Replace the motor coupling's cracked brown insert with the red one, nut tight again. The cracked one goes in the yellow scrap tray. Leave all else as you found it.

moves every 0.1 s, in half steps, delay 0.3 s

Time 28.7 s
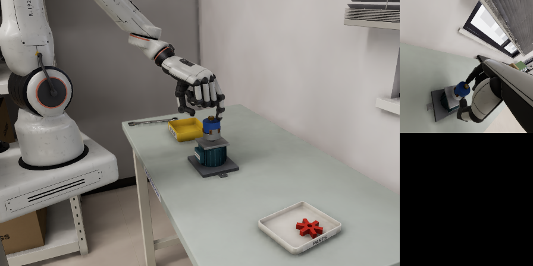C522 R503589506511599496593488464037t523532658i522617678m509562606r486557594l470556585e408465460

Rt499497501i499495491l500499500
Rt499497502i500495481r500500501l500500501
Rt500503500i502491480
Ri502491488m500501500
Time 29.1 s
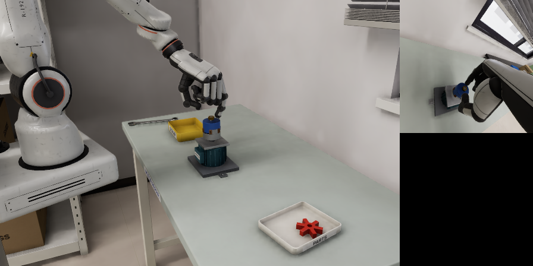C522 R504586505501600499596499472024t525540654i522610678m509562605r486557593l470555584e404465456

Ri502490496
R504500497i501491499
R509502494t500501500
R515504491t500502498i501491497m500500498r500500498l501500498
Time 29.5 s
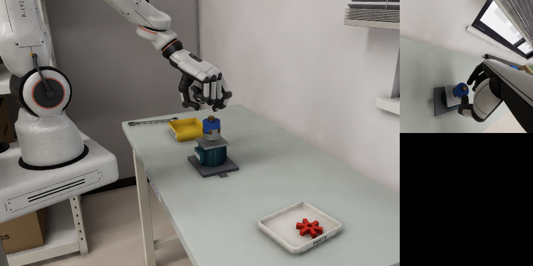C522 R504586505502600499596498472018t524541654i523599657m509562606r486557594l469555585e404465456

R518506490502498500500t500498500i500499500m499500500r500500501l501500500
R516510491t500499500i500498500m499500500r500500501
R511514494t500500501i499503501m500500501
R507516496
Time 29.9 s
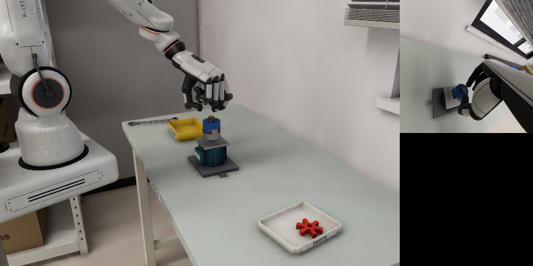C522 R507587503501600500596498472012t524542653i525588655m509562604r486557593l470555584e405465458

R504516497
R500516498
R498516498
R500512498
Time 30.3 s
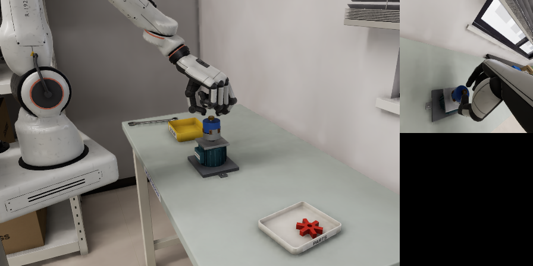C522 R509590503501600500596499472014t524541654i525591656m509562605r486557594l470555585e408465459

R500506500
hold
hold
hold
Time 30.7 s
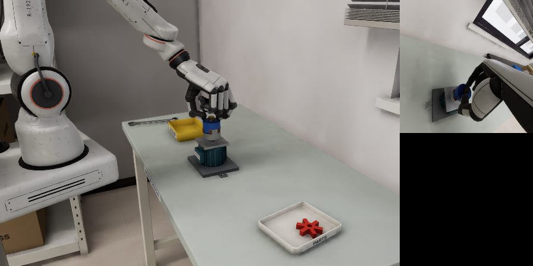C522 R509593502502600500596498472014t524542654i525591656m509562605r486557594l470555585e410465461

R502498498500504500500t500506500i500496500
R502500500500510500500
Ri500495500
Rt500502500i500495500m500500501
Rt500501500
